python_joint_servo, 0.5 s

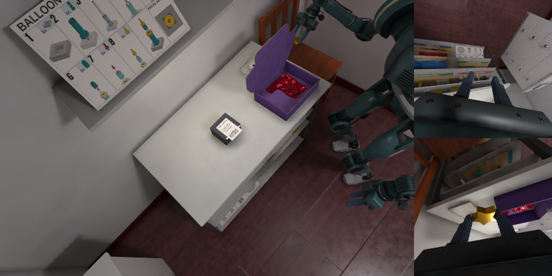R joints -9 31 46 112 64 -99 136, 360 -470 130, 54 28 -79, -47 88 -1, 51. L joints -35 55 34 128 58 -68 -34, 376 417 136, 57 -6 -82, 64 65 40, 40. Torso joints 383. Base. Camera 757 596 1247, 13 -45 -88, -97 11 -20
right.servo_j([-0.155, 0.543, 0.805, 1.956, 1.124, -1.723, 2.376])
right.gripper.move(0.051)
left.servo_j([-0.612, 0.965, 0.597, 2.239, 1.019, -1.179, -0.601])
left.gripper.move(0.040)
torso.move(0.383)
base.move(0.000, 0.000, 0.000)

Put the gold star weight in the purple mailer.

right.servo_j([-0.299, 0.469, 0.730, 2.308, 1.186, -1.741, 2.527])
right.gripper.move(0.041)
